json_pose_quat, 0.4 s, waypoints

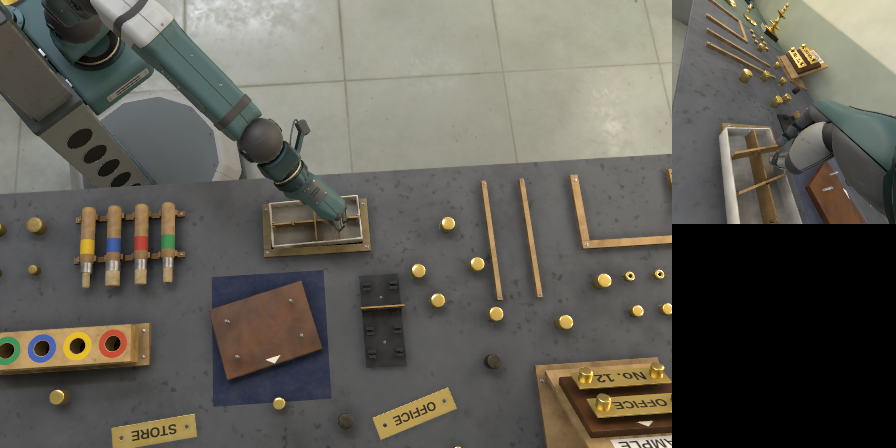R 171 -671 71, 2 -16 -99, 14 -98 16, 5, tips 15 32 124, 16 61 125, 6 43 74. Base. Camera -50 -915 1207, 19 19 -96, 74 -67 1
{"arm": {"position": [0.171, -0.671, 0.071], "rotation": [0.079, 0.994, 0.071, 0.005], "gripper": 0.005, "thumb": [0.015, 0.032, 0.124], "index": [0.016, 0.061, 0.125], "middle": [0.006, 0.043, 0.074]}, "base": [0.000, 0.000, 0.000]}

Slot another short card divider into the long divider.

{"arm": {"position": [0.171, -0.671, 0.062], "rotation": [0.079, 0.994, 0.071, 0.006], "gripper": 0.006, "index": [0.015, 0.062, 0.126], "middle": [0.006, 0.043, 0.073]}}
